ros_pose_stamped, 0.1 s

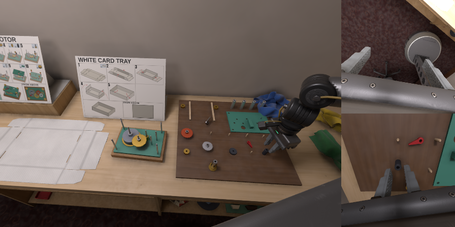R 336 -506 69, 0 0 -100, 99 -13 0, 26. L 295 459 311, 0 0 -100, 0 -100 0, 110. Base. Head -17 48. Camera 126 -22 653, 64 -19 -75, -29 -96 0
right_pose: {position: {x: 0.3361, y: -0.5064, z: 0.0688}, orientation: {x: 0.752, y: 0.659, z: -0.002, w: 0.001}}
right_gripper: {position: 0.0258}
left_pose: {position: {x: 0.2955, y: 0.4587, z: 0.3115}, orientation: {x: 1.000, y: 0.000, z: 0.000, w: 0.000}}
left_gripper: {position: 0.1100}
base: {forward: 0.0000, left: 0.0000, turn_left: 0.000}
head: {pan: -0.294, tilt: 0.842}

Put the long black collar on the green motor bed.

right_pose: {position: {x: 0.3362, y: -0.5065, z: 0.0607}, orientation: {x: 0.752, y: 0.659, z: -0.001, w: 0.001}}
right_gripper: {position: 0.0288}
left_pose: {position: {x: 0.2952, y: 0.4584, z: 0.3117}, orientation: {x: 1.000, y: 0.000, z: 0.000, w: 0.000}}
head: {pan: -0.295, tilt: 0.842}
